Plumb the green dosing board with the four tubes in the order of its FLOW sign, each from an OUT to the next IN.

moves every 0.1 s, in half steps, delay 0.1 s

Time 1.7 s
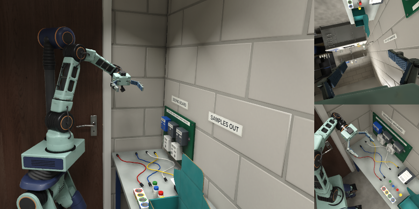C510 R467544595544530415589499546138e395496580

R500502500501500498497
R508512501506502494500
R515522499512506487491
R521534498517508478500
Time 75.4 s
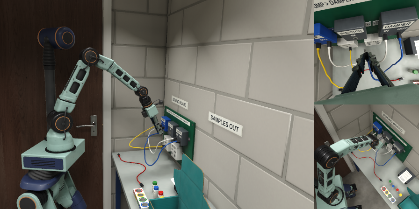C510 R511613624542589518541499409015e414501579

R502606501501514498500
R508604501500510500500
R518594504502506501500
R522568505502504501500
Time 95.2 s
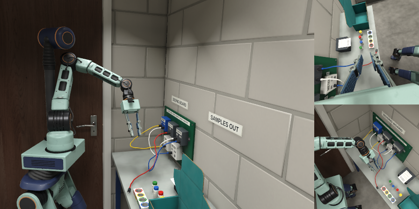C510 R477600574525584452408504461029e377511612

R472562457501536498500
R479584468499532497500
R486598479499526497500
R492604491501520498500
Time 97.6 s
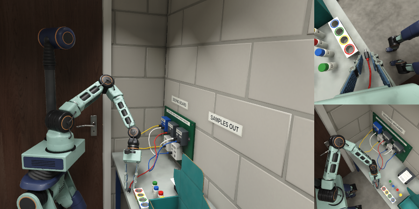C510 R474666553498588452400500502029e425541624

hold
hold
R500500500500500500471
hold
hold
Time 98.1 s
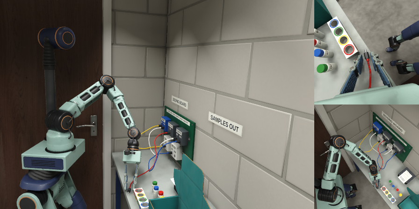C510 R474667553499588452400500502029e426541623

hold
hold
hold
hold
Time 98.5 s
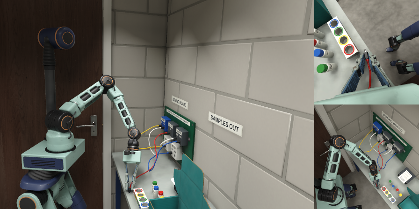C510 R474667553499588452400500502015e426542623

hold
R501476504500498500500
R501448509500496500500
R502422513500492500500
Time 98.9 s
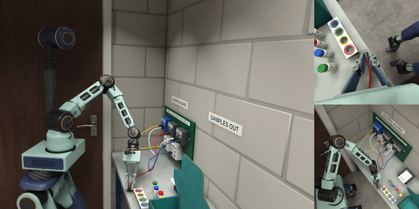C510 R474665553499588452400500502015e425540623

R508406519500486500500e433448500
R517400526498478499500e425446497
R523404533498472499500e430448490
R530408537498466499500
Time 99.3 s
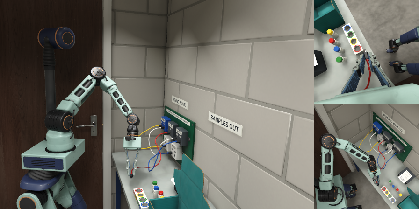C510 R476645558505588453400501491015e412528622

R533412540498464499500
R535424543498462499500
R535440543496462499500
R536452545497462497500
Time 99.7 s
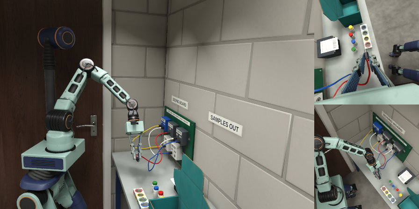C510 R482628565516588455405501468015e398517617

R535458547499464497500
R535462547501462498500
R534468544500462500500
R533472546499462497500
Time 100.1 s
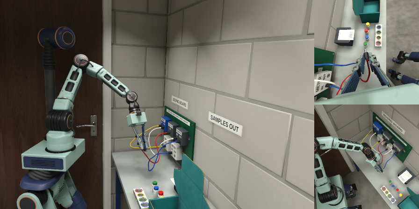C510 R490616576531587461420502440015e392511611

R533474548499464497500
R533476548501464498500
R535478549501462498500
R533480548501462498500
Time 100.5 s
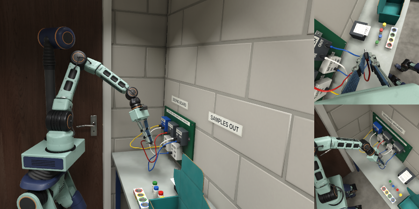C510 R497610587542586470440502420015e391507605

R532480550501462498500
R533480548501462498500
R533482548501462498500
R533484548501464498500
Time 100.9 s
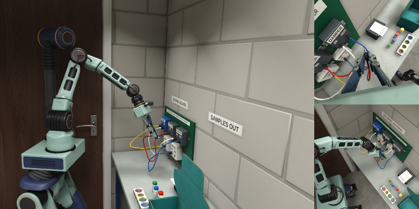C510 R504606598550585483465501406015e393503598

R532486550501464498500
R531494548501462498500
R529502547501462498500
R528516545501462498500
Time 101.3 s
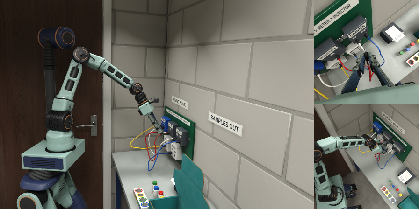C510 R511603608553585497493501400015e399501592

R525536541501464498500
R518566529501470498500
R511592518500476500500
R505604510500482500500
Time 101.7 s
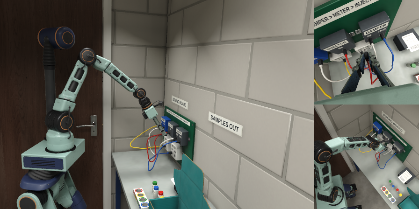C510 R517612617553584510519500402015e409503589

R500604500500486500500
R504600489502492501500
R511590478502496501500
R512566476
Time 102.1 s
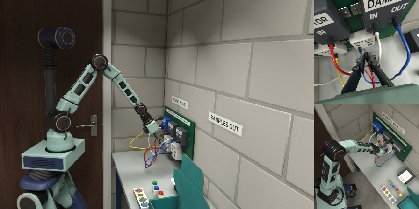C510 R518634617552584515529500404015e425510588

R508538482500498500500
R503518490
hold
hold
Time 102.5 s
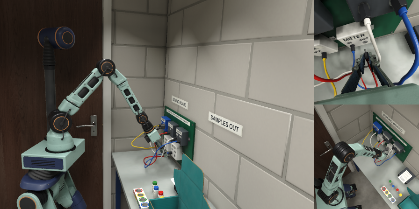C510 R520644613552584516530500405015e434514585

hold
hold
hold
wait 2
R511500497
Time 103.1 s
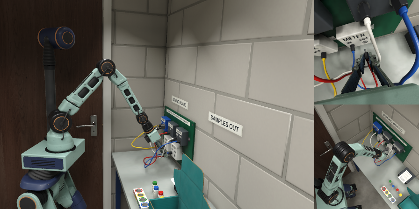C510 R520644613552584516530499405015e434515585

R522500497502500501500
R525500500
R525500502
R521500507
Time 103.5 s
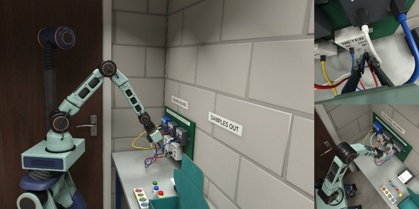C510 R524644613551584516530500405015e436516584

R523500507
R523498507501500498500
R521500507501500496500
R525498508502500494500
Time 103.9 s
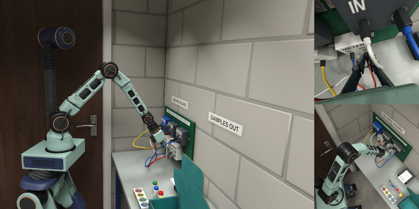C510 R528644614551584517530500405015e438518584

R532496510502500492500
R536494512502500492500
R542494513503500490500
R542494513
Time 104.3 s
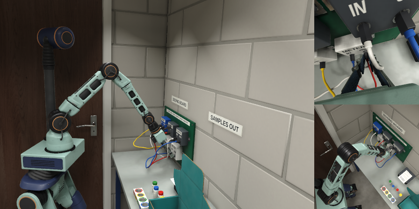C510 R530644614552584517530500405015e439519585

R538494512
R525494508502500492500
R513496504501500496500
R506496502501500498500
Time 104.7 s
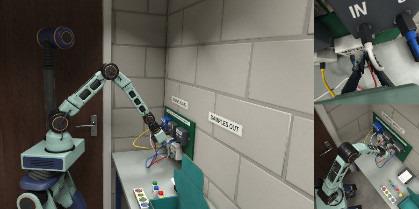C510 R530644615552584516530500405015e439519585

R504498501500500500500
R502498501
hold
hold
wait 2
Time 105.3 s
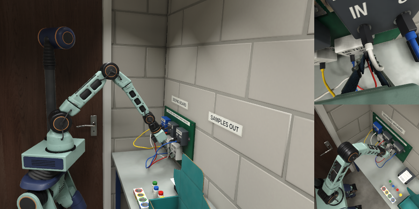C510 R530644615552584516530500405015e439519585

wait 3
R498498499499498502500
R498498499499498504500
R504496501
R511496504501500498500
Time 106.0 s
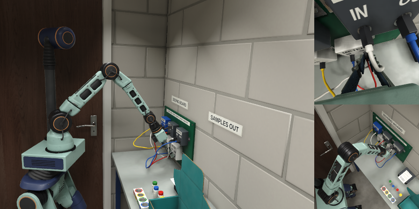C510 R530644615550585516530500405015e439519585

R521496507502500494500
R529496509502500492500
R536494512503500490500
R544494514504500489500
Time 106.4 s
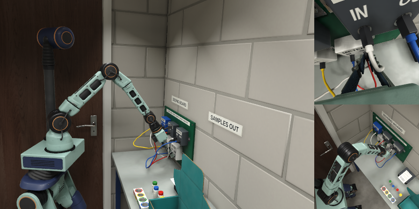C510 R530644615550585516530500405015e439519586

hold
hold
R523494507502498494500
R508496502501498498500
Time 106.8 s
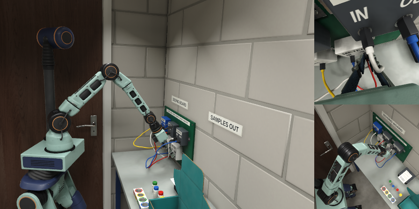C510 R531644615551585516530500405015e440520586

R500498500500500500500
R498498499499500502500
R498498499
hold
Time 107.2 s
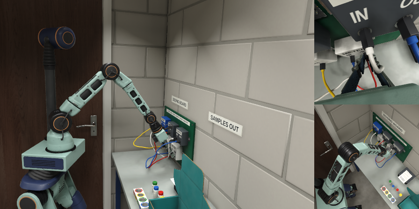C510 R531644615550585516530500405015e439519585

hold
R496498499499500502511
hold
hold
hold
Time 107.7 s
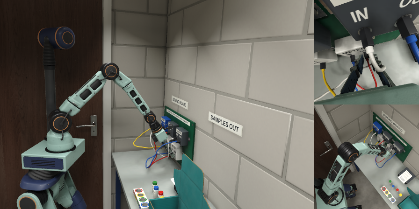C510 R530644615550585516530500405026e439519585

R495490496
R483472495
R464452493
R444444497
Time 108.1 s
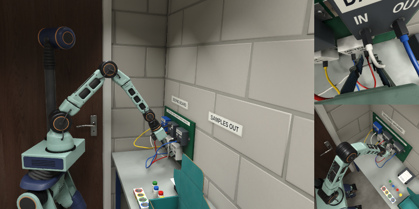C510 R528640614550585516530500405026e437517585

R437436501
R440426504
R454414500
R472404497
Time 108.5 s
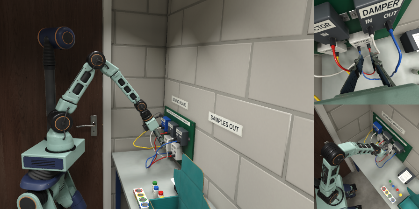C510 R515624614550585516530501405026e421506583

R477400495499500502505
R471402491
R456408486497500501515
R441416481
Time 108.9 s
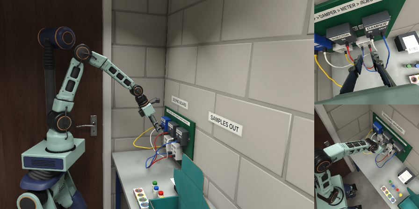C510 R508602613550585516531501405033e405497576

R430428478500500500524
R422440475
R428454475500500500520
R443468482
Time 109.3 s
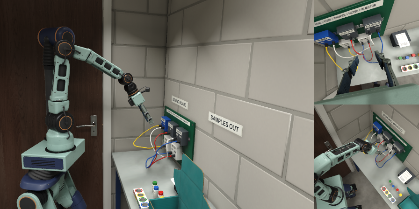C510 R493587608550585517531501405066e388492560

R466482489
R487494496
hold
hold
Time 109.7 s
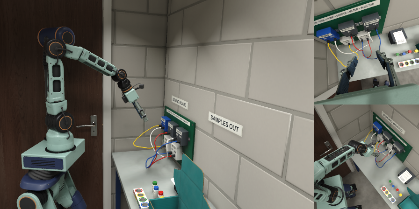C510 R486584605550585517531501405070e381492551

hold
hold
hold
hold
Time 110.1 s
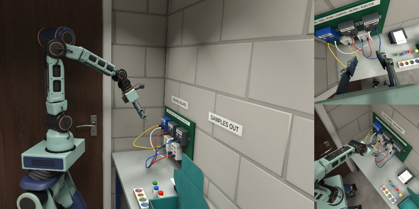C510 R486584605550585516531501405070e381492551

hold
hold
hold
hold
